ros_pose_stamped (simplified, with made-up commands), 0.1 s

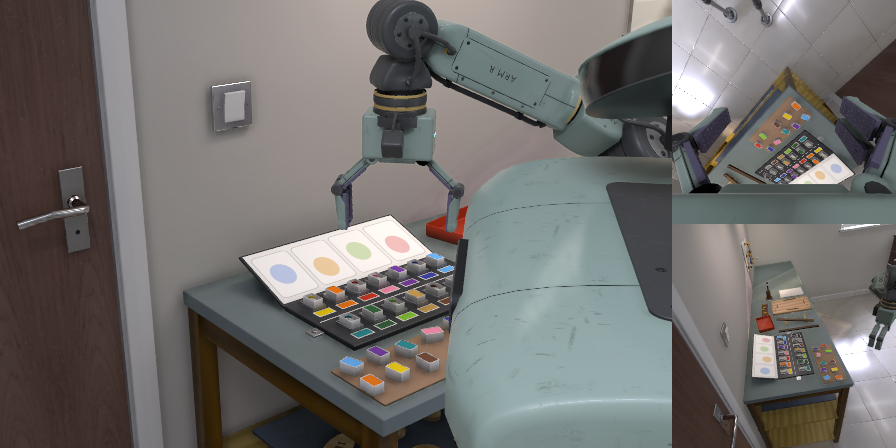R 405 289 307, 0 0 -100, 0 100 0, 120. Base. Camera -619 177 685, 92 17 -34, 18 -98 -1
pose: {position: {x: 0.4046, y: 0.2890, z: 0.3071}, orientation: {x: 0.000, y: 1.000, z: 0.000, w: 0.001}}
gripper: {position: 0.1200}
base: {forward: 0.0000, left: 0.0000, turn_left: 0.000}

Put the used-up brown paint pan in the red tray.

pose: {position: {x: 0.4050, y: 0.2889, z: 0.3070}, orientation: {x: 0.000, y: 1.000, z: 0.000, w: 0.000}}
base: {forward: 0.0316, left: -0.0406, turn_left: 0.055}
